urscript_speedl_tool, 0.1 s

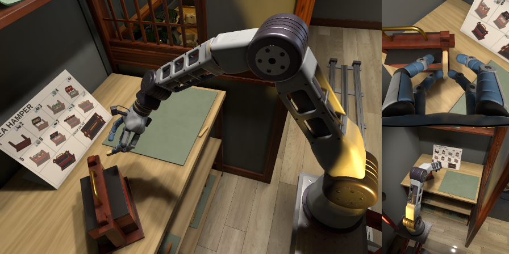R -309 645 550, -64 71 -29, -40 2 91, 43, tips 19 -30 146, 18 29 147, -18 12 147, -18 -12 147. Base. Camera 856, -7 72 69, 100 10 0

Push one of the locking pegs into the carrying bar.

speedl(in_tool([0.032, -0.002, 0.080, 0.00, 0.00, 0.00]), a=5)
rq_move(169)
set_thumb([0.000, 0.000, 0.000])
set_index([0.000, 0.000, 0.000])
set_middle([0.000, 0.000, 0.000])
set_ring([0.000, 0.000, 0.000])
set_base([0.000, 0.000, 0.00])
